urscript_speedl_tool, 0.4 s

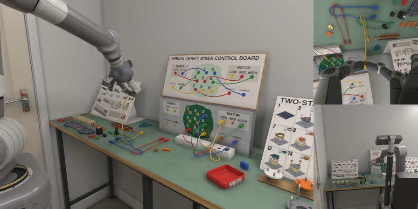R -123 162 965, 24 82 52, -72 -21 66, 4, tips 0 -16 158, 30 122 159, 0 11 160, -30 123 158. Base. Camera 416, 0 22 98, 100 1 0

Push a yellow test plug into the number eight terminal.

speedl(in_tool([-0.017, 0.006, -0.034, 0.00, 0.02, 0.01]), a=5)
rq_move(255)
set_thumb([0.000, 0.000, 0.000])
set_index([0.000, 0.000, 0.000])
set_middle([0.000, 0.000, 0.000])
set_ring([0.000, 0.002, -0.001])
set_base([0.000, 0.000, 0.000])
